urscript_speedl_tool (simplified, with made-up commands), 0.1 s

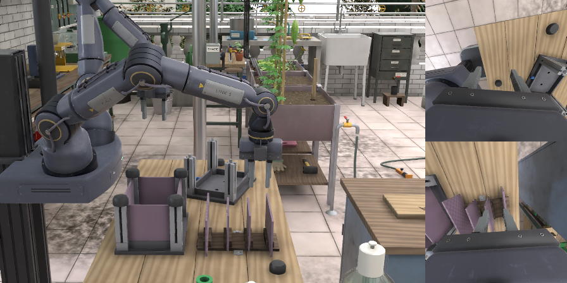R 128 517 1312, 0 100 0, 99 0 -10, 32. L -213 466 1841, 0 100 0, 97 0 -26, 66. Base. Camera 673, 0 29 96, 100 0 0

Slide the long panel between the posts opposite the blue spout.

right: speedl(in_tool([-0.184, 0.073, 0.057, -0.02, 0.01, -0.17]), a=5)
right: rq_move(182)
left: speedl(in_tool([0.000, 0.000, 0.000, 0.00, 0.00, 0.00]), a=5)
left: rq_move(103)
set_base([0.000, 0.000, 0.00])
